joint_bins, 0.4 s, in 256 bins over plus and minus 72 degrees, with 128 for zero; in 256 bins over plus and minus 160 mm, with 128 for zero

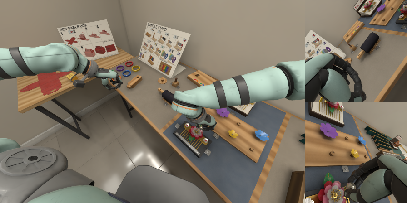R joints 113 32 -102 113 -126 122 -41, 395 -85 893, 1 -1 -100, 16 -99 1, 10, tips 13 28 105, 20 51 105, 5 51 106. L joints 45 113 -37 126 126 -47 2, 421 318 992, 0 0 -100, -76 65 0, 0, tips 15 -33 90, 17 -42 91, 6 -37 57. Torso joints 202. Base. Camera 162 30 1316, 57 24 -79, 32 -94 -6

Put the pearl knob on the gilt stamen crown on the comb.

126 126 127 127 127 126 130 0 128 128 128 128 128 128 128 128 128 128 128 128 128 128 128 127 0 128 128 128 128 128 128 128 128 128 128 128 128 128
